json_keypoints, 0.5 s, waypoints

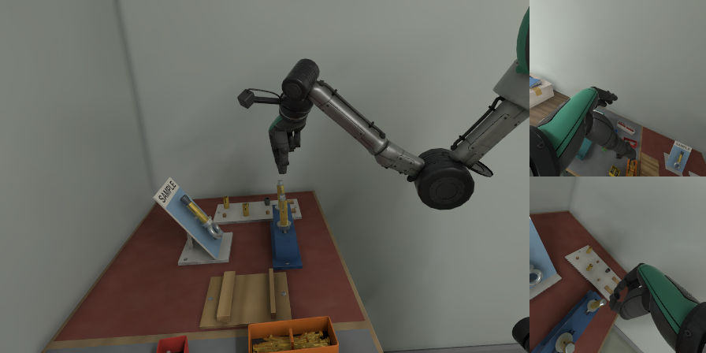R 458 -457 173, 0 -1 -100, 18 -98 1, 4, tips 15 34 124, 15 62 125, 7 45 63, -10 42 56, -22 41 51. L 393 118 569, 49 -63 -60, -82 -56 -8, 96, tips 15 12 123, 21 -106 124, 4 -106 125, -13 -107 122, -28 -104 102. Base. Camera 532 255 398, -4 -94 -33, -100 7 -7
{"right": {"points": [458.1, -455.9, 293.1, 455.9, -445.1, 173.0, 460.3, -468.9, 173.2], "thumb": [15.2, 34.1, 123.9], "index": [15.4, 61.5, 125.2], "middle": [6.6, 45.1, 63.0], "ring": [-10.3, 42.0, 56.0], "little": [-21.8, 41.2, 50.8]}, "left": {"points": [334.2, 193.6, 640.7, 345.5, 85.2, 563.9, 440.9, 150.4, 573.5], "thumb": [15.0, 12.0, 123.1], "index": [21.1, -105.7, 124.2], "middle": [4.0, -106.2, 125.3], "ring": [-12.6, -106.9, 121.5], "little": [-28.1, -104.4, 102.2]}, "base": [0.0, 0.0, 0.000]}

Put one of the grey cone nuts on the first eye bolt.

{"right": {"points": [460.8, -452.6, 290.2, 459.0, -443.8, 170.1, 462.6, -463.5, 170.3], "thumb": [16.2, 44.3, 120.9], "index": [16.8, 50.7, 122.0], "middle": [6.6, 45.1, 63.1], "ring": [-10.6, 42.2, 55.9], "little": [-21.0, 40.4, 51.2]}, "left": {"points": [334.2, 193.5, 640.7, 345.4, 85.2, 563.9, 440.9, 150.4, 573.5]}, "base": [0.1, -0.1, 0.000]}
